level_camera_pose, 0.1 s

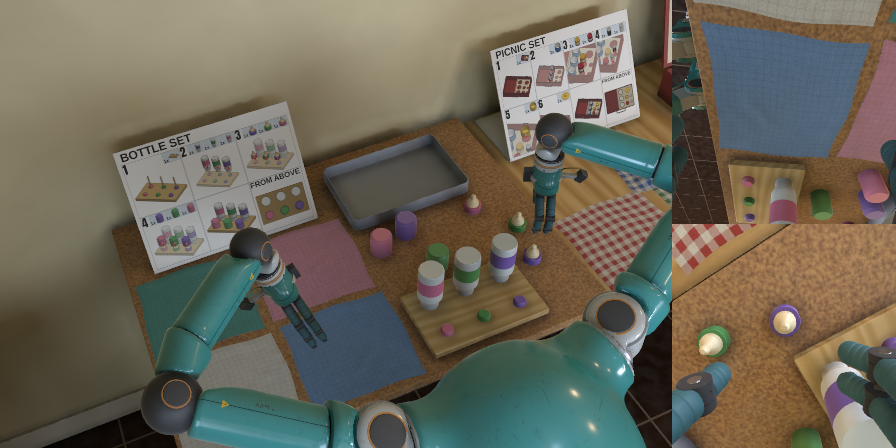R 377 1251 1181, 1 100 0, -7 0 -100, 71, tips 0 -45 145, 12 44 146, -12 44 146. L -137 1212 907, 28 95 13, -43 0 90, 126, tips 0 75 145, 12 -74 147, -12 -74 147. Base. Camera 1405, -4 73 68, 100 6 0
R594813545501600500493500400071t500500500i500500500m500500500 L466803477528595513457500590126t500500500i500500500m500500500 B500500500

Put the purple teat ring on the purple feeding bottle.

R595822545501600500493500400072t500499500
